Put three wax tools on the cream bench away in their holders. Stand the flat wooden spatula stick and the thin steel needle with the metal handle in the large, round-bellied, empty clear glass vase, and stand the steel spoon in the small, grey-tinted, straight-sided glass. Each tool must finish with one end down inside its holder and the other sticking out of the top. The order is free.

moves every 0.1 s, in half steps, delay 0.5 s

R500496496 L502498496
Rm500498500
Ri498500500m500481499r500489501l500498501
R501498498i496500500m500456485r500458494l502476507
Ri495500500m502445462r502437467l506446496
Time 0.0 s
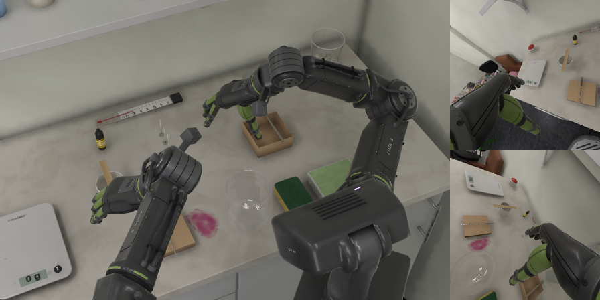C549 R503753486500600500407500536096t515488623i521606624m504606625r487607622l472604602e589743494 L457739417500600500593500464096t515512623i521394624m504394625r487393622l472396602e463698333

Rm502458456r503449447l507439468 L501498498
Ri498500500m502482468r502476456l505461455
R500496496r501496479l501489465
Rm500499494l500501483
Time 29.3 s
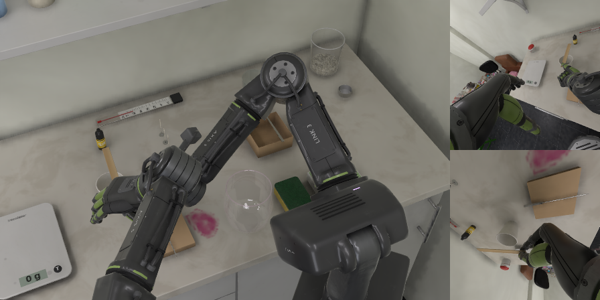C549 R441782467413514547506598483000t515539624i517552626m507545563r490542556l478542550e532713484 L457739417500600500593500464096t515512623i521394624m504394625r487393622l472396602e463698333

R541460512479504493500
R542462513477504492500
R544462514477506494500
R544462514477506494500
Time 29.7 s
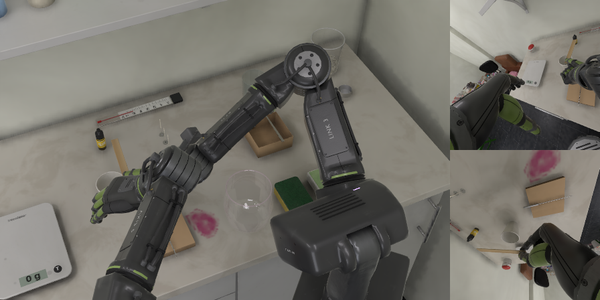C549 R446774469414521547509596474000t515539624i517552626m507545563r490542556l478542550e541710485 L457739417500600500593500464096t515512623i521394624m504394625r487393622l472396602e463698333

R546464510475506493500
R544466509477504494500
R540468508477504492500
R539468507477504492500
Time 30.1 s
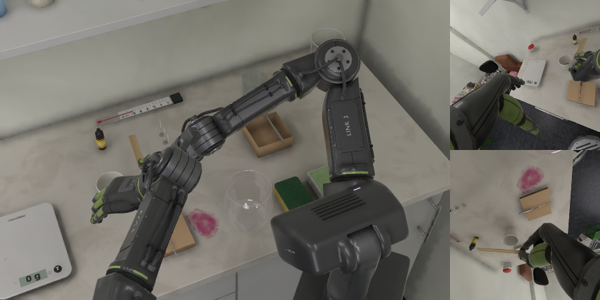C549 R456766473417535544514589456000t516539624i517552625m507545563r489543556l478542550e558712489 L457739417500600500593500464096t515512623i521394624m504394625r487393622l472396602e463698333

R538466504478506494500
R539466502478506494500
R539466501477506494500
R540466499477506494500
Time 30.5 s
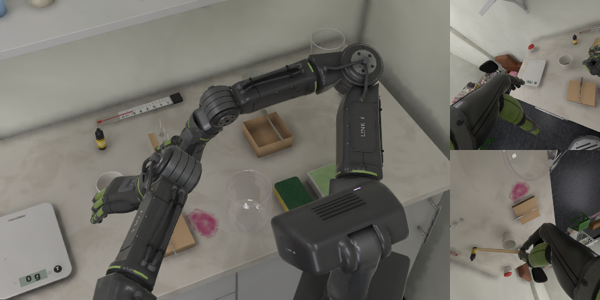C549 R465760475420545540516580442000t516539624i517552625m507545563r489543556l478542550e567717492 L457739417500600500593500464096t515512623i521394624m504394625r487393622l472396602e463698333

R541466497476506495500
R543464498476506495500
R544464496474506494500
R544466492474506494500
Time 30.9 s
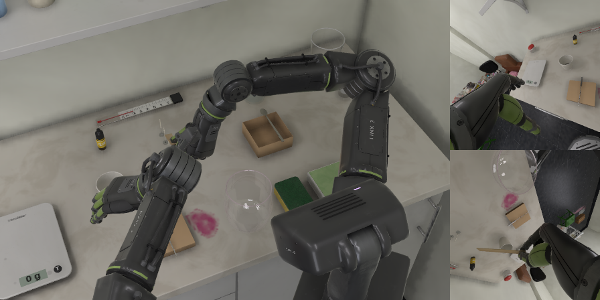C549 R473754476424555534518568429000t516539624i517552625m507545563r489543556l478542550e573722493 L457739417500600500593500464096t515512623i521394624m504394625r487393622l472396602e463698333

R543470489476504495500
R543472489476504495500
R542472486476506495500
R541474484478506496500
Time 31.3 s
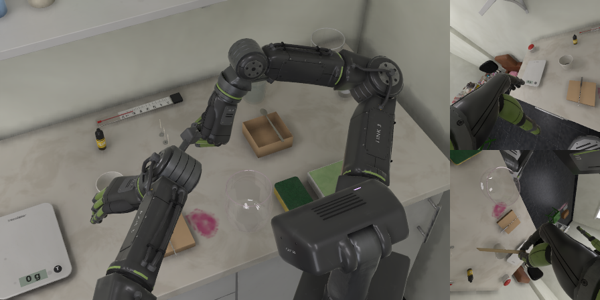C549 R483746476428564525517551416000t516539624i517552625m507545563r489543556l478542550e579728494 L457739417500600500593500464096t515512623i521394624m504394625r487393622l472396602e463698333

R540478481479504497500
R539482478479502497500
R538486476482502496500
R536490475484502497500
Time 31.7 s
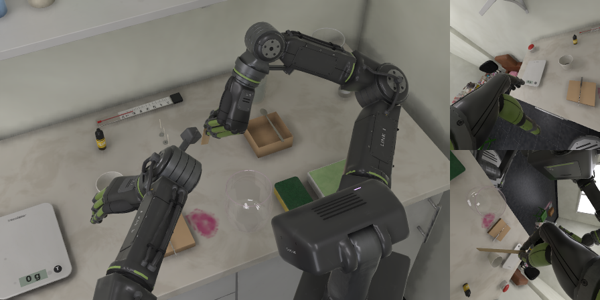C549 R493740474431571514515533407000t516539624i517552625m507545563r489543556l478542550e583734494 L457739417500600500593500464096t515512623i521394624m504394625r487393622l472396602e463698333

R536494475486502498500
R535502472487500499500
R532510469490500498500
R528514469492500498500
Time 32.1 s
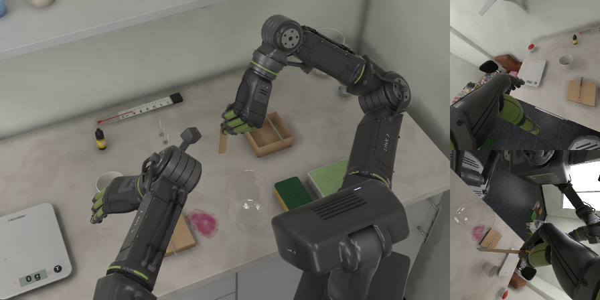C549 R500736471432573506513520403000t516539624i517552625m507545563r489543556l478542550e585739495 L457739417500600500593500464096t515512623i521394624m504394625r487393622l472396602e463698333

R522514471494500499500
R517510477
R512506484498500499500
R507504490
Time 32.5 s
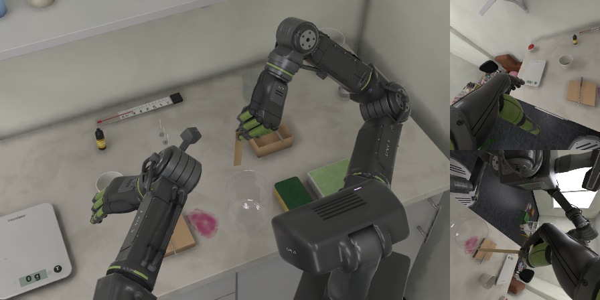C549 R508736466434575498512509401000t516539624i517552625m507545563r489543556l478542550e586746495 L457739417500600500593500464096t515512623i521394624m504394625r487393622l472396602e463698333

R503500495
hold
hold
hold
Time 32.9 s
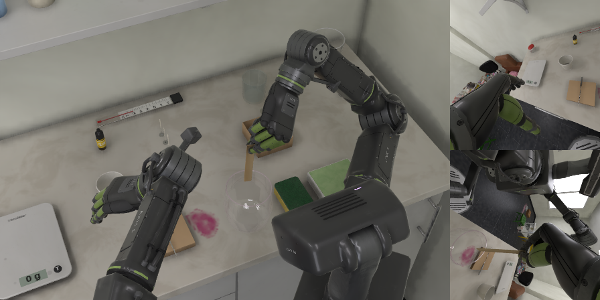C549 R513739460434575495512504401000t516539624i517552625m507545563r489543556l478542550e586754495 L457739417500600500593500464096t515512623i521394624m504394625r487393622l472396602e463698333

Re508494497
hold
Re512496497
Rt503510497i501491497
Re510494498
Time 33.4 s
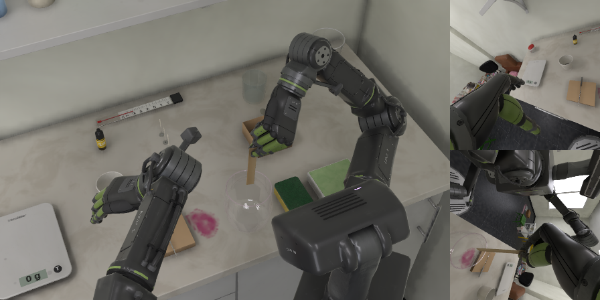C549 R514740459434575495512503401000t516539624i517552625m507545563r489543556l478542550e586756495 L457739417500600500593500464096t515512623i521394624m504394625r487393622l472396602e463698333

hold
hold
Re507496499
hold
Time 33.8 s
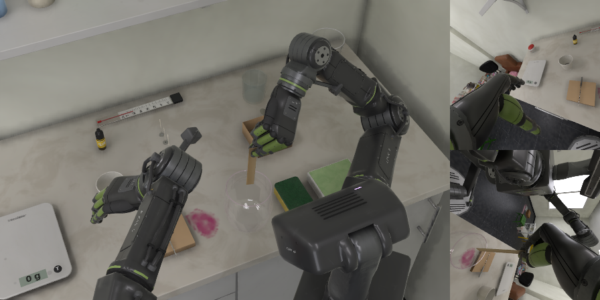C549 R514740459434575495512503401000t516539624i517552625m507545563r489543556l478542550e588754494 L457739417500600500593500464096t515512623i521394624m504394625r487393622l472396602e463698333

Re509494495 Le501500503
hold
hold
hold
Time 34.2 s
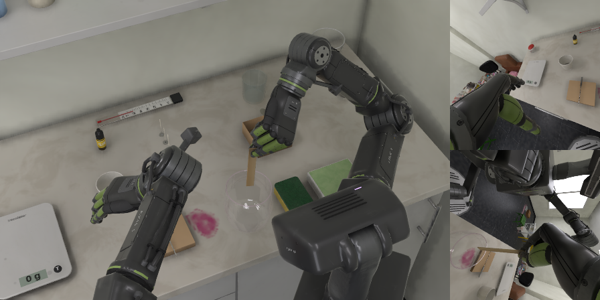C549 R514740459434575495512503401000t516540624i516552626m507545563r489543556l478542550e590753494 L457739417500600500593500464096t515512623i521394624m504394625r487393622l472396602e463698333

hold
R501504498
R502512496
R503520497
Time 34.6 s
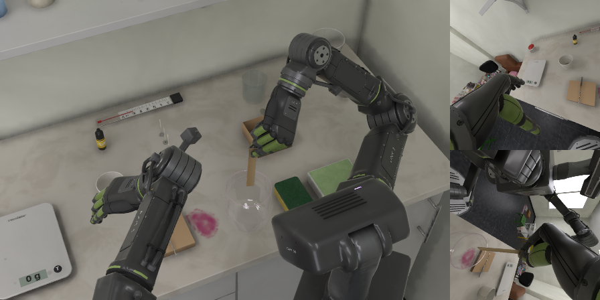C549 R514740459434575495512503401000t516540624i516552626m507545563r489543556l478542550e591752493 L457740417500600500593500464096t515512623i521394624m504394625r487393622l472396602e463698333

R503524497
R503532495
R501538494498500499500
R502540496
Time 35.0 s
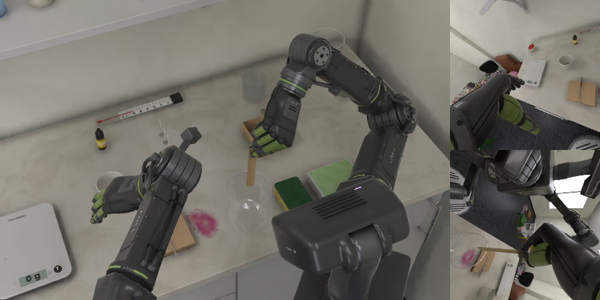C549 R514741459434575495512503401000t516540624i516552626m507545563r489543556l478542550e591753493 L457739417500600500593500464096t515512623i521394624m504394625r487393622l472396602e463698333

R502540496
R502540496t501509497
R501540498
R501540498
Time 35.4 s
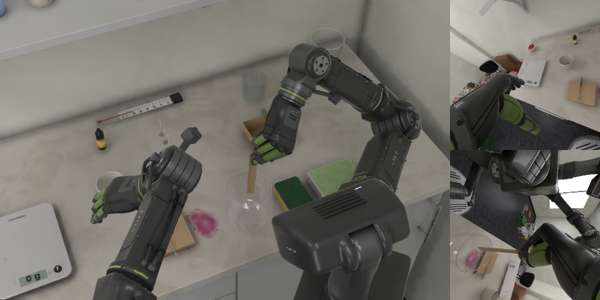C549 R514747459434575495512503401000t516540624i516552626m507545563r489543556l478542550e593756492 L457739417500600500593500464096t515512623i521394624m504394625r487393622l472396602e463698333

R499542497
R500542496
R500540496498500499500
R502534496
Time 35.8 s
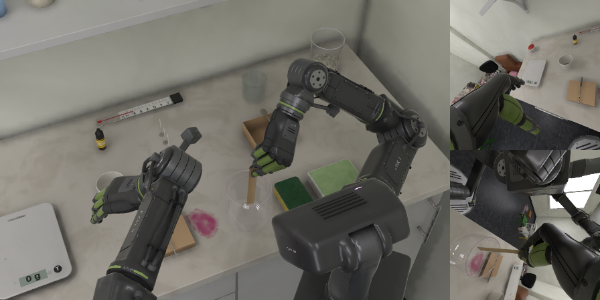C549 R514757459434575494512503401000t516540624i516552626m507545563r489543556l478542550e598762489 L457739417500600500593500464096t515512623i521394624m504394625r487393622l472396602e463698333

R502530496
R502522496
R499514497
R499506497
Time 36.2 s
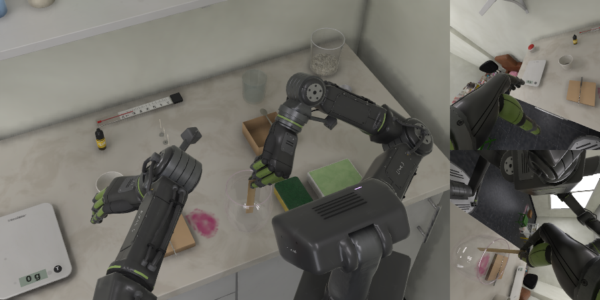C549 R514766459435575494512502401000t516540624i516552626m507545563r489543556l478542550e601766487 L457739417500600500593500464096t515512623i521394624m504394625r487393622l472396602e463698333

hold
hold
hold
R501500498
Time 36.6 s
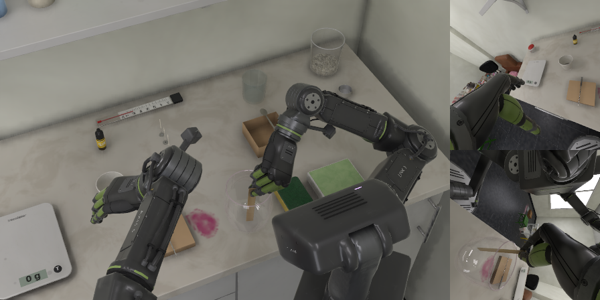C549 R514772458435575493512501401000t516540624i516552626m507545563r489543556l478542550e604769484 L457739417500600500593500464096t515512623i521394624m504394625r487393622l472396602e463698333

R501502498
R499502497
hold
R499500497
hold
R501500498
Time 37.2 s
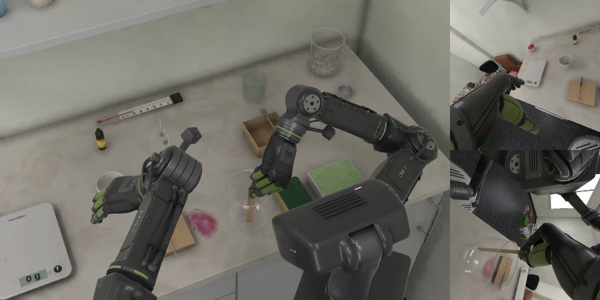C549 R514773458435575493512501401000t516540624i516552626m507545563r489543556l478542550e604769484 L457739417500600500593500464096t515512623i521394624m504394625r487393622l472396602e463698333

R502502496
R502502496
R501502498
hold
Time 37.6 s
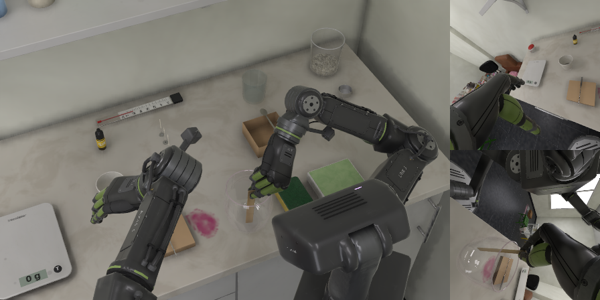C549 R514774458435576493512501401000t516540624i516552626m507545563r489543556l478542550e604769484 L457739417500600500593500464096t515512623i521394624m504394625r487393622l472396602e463698333

R499500497
R499502497
R501502498
R501502498
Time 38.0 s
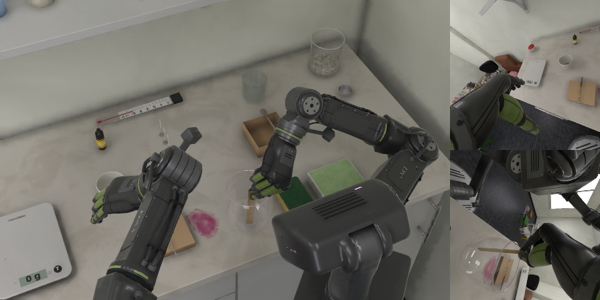C549 R514774458435575493512501401000t516540624i516552626m507545563r489543556l478542550e604770483 L457739417500600500593500464096t515512623i521394624m504394625r487393622l472396602e463698333

hold
R502500496
R502500496
R499502497
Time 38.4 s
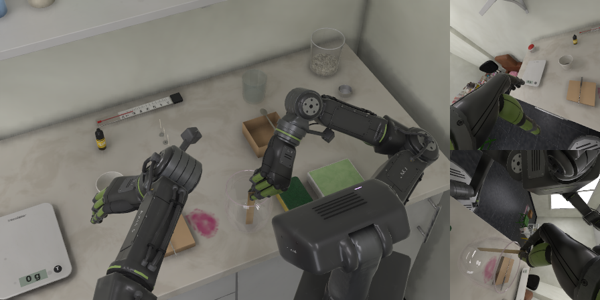C549 R514775458435576493512501401000t516540624i516552626m507545563r489543556l478542550e604770483 L457739417500600500593500464096t515512623i521394624m504394625r487393622l472396602e463698333

R499502497
R501498498
hold
hold
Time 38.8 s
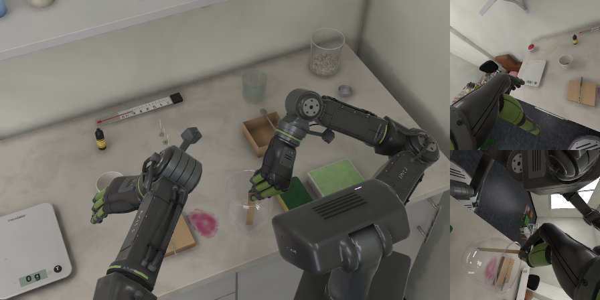C549 R514776458435575493512501401000t516540624i516552626m507545563r489543556l478542550e605771483 L457739417500600500593500464096t515512623i521394624m504394625r487393622l472396602e463698333

hold
hold
hold
Rt501506498i501493498
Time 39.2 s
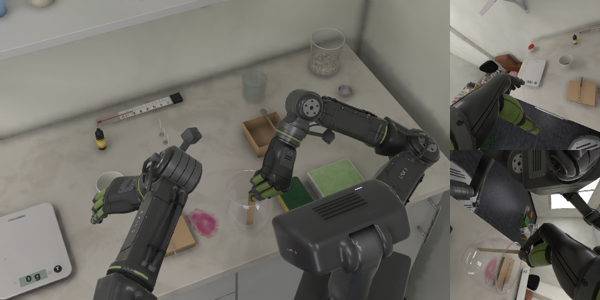C549 R514776458435575493512502401000t515540624i516552626m507545563r489543556l478542550e605771483 L457739417500600500593500464096t515512623i521394624m504394625r487393622l472396602e463698333

Rt500502499i500498499
Rt500499500i500501500
Rt500497500i499504500
Rt500495500i499506500m500500501
Rt500486500i498515499m500500504r500500503l500499501
Rt500491500i499512500m500500505r500498506l501498505
Ri499507500m500499508r500499504l501497505
Ri500501500r500498506l501499506
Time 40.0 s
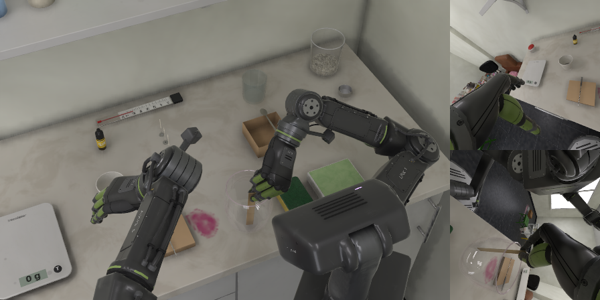C549 R514776458435575493512501401000t515538624i516553626m507545563r489543556l478542550e605771483 L457739417500600500593500464096t515512623i521394624m504394625r487393622l472396602e463698333

Rm499501503
Rm499500502l500500503
R499496497m500500502r500500502
Rl500500501
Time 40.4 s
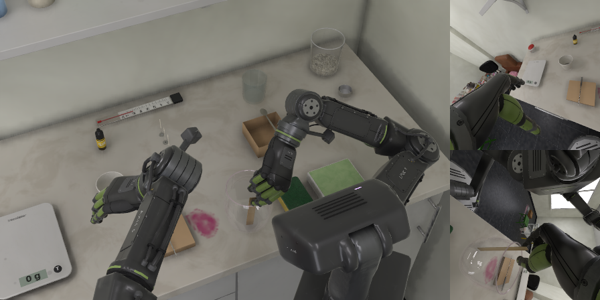C549 R514776458435576493512501401013t515528624i515567626m507544568r490542561l478540554e605771483 L457739417500600500593500464096t515512623i521394624m504394625r487393622l472396602e463698333

R500496496m500500502l501500501
R501496494
R501496494
R503496495
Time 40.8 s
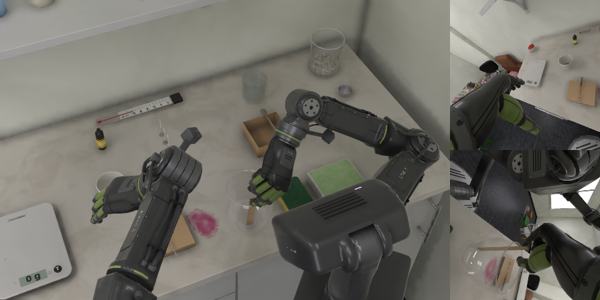C549 R514776458435576493512501401013t515527624i515566625m506544573r490540565l478539559e605771483 L457739417500600500593500464096t515512623i521394624m504394625r487393622l472396602e463698333

R501496494
R501496494
R501494494
R500492496
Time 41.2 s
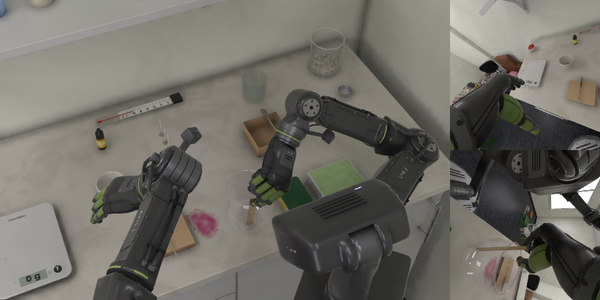C549 R514775458435575493512501401013t515527624i515566625m506544574r490541566l479539559e604770483 L457739417500600500593500464096t515512623i521394624m504394625r487393622l472396602e463698333

R500490496
R499486497
R499482497
R499478497
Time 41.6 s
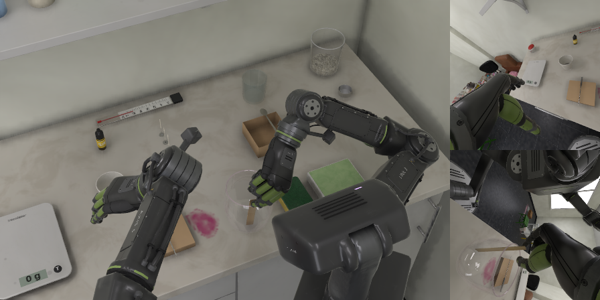C549 R514775457435575493512501401013t515527624i515566625m506544574r490541566l479539559e604771483 L457739417500600500593500464096t515512623i521394624m504394625r487393622l472396602e463698333

R498472499
R496470500
R494472499
R493478497
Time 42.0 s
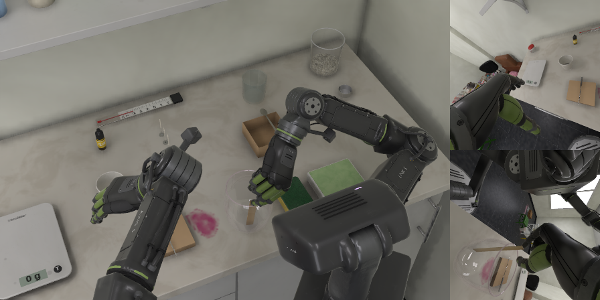C549 R514772457435576493512502401013t515527624i515566625m506544574r490541566l479539559e603770484 L457739417500600500593500464096t515512623i521394624m504394625r487393622l472396602e463698333

R493482497
R495488497
hold
hold
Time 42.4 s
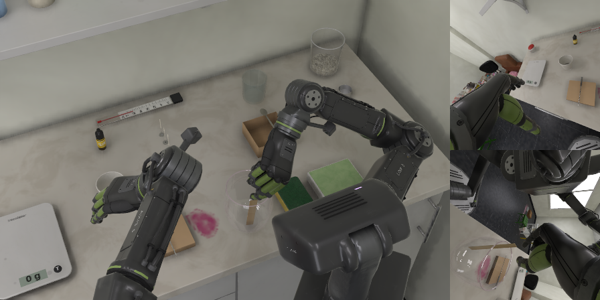C549 R514767457435576493512501401013t515527624i515566625m506544574r490541566l479539559e601768486 L457739417500600500593500464096t515512623i521394624m504394625r487393622l472396602e463698333

R501498498
hold
Re493514501
Re486526502
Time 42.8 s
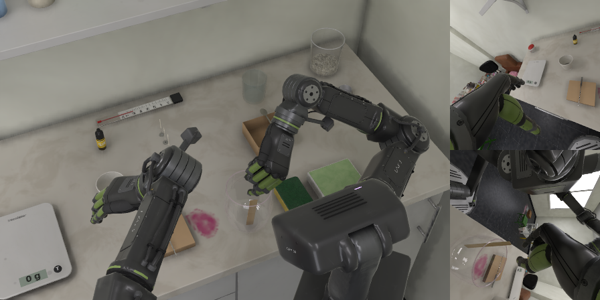C549 R512764457435576493512501401013t515527624i515566625m506544574r490541566l479539559e599765488 L457739417500600500593500464096t515512623i521394624m504394625r487393622l472396602e463698333

Re479528503
Re481528502
Re481528502
Re479528501
Re475530502
Re473532501
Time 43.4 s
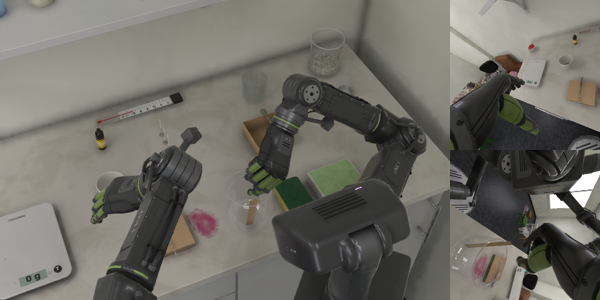C549 R512764457435575493512501401013t515527624i515566625m506544574r490541566l479539559e596769488 L457739417500600500593500464096t515512623i521394624m504394625r487393622l472396602e463698333

Re471532502
Re467534500
Re463536498
Re459536498
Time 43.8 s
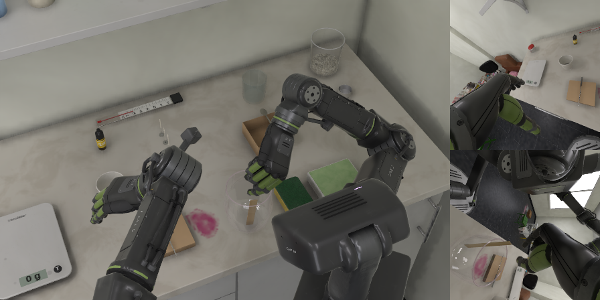C549 R512764457435575493512501401013t515527624i515566625m506544574r490541566l479539559e591775489 L457739417500600500593500464096t515512623i521394624m504394625r487393622l472396602e463698333

Re455536497
R499498497t500501500e455530497
R493496497501502498500t500505499i500495499m500500499r500500499l500500499e473510501
R486498498500506496500t500501500i500499500m500499500r500499500l500500501
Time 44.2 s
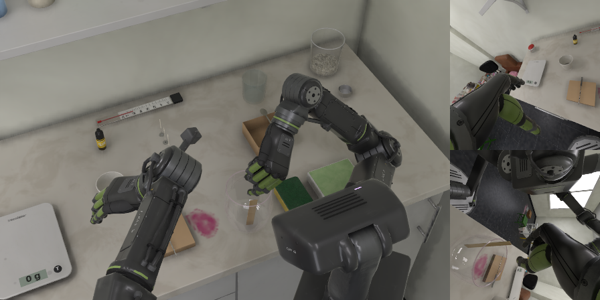C549 R512764457435575493512501401013t515527624i515566625m506544574r490541566l479539559e586780489 L457739417500600500593500464096t515512623i521394624m504394625r487393622l472396602e463698333

R479496501500512491500t500504499i500496499m500500499l500500499
R472496503500516487500t500499500i500501500m500500501r500500501l500500501
R463496503499520484500t500503499i500497499m500500499r500500499l500500499
R456494504497522483500t501506499i501494499m500500497r500500497l501500497
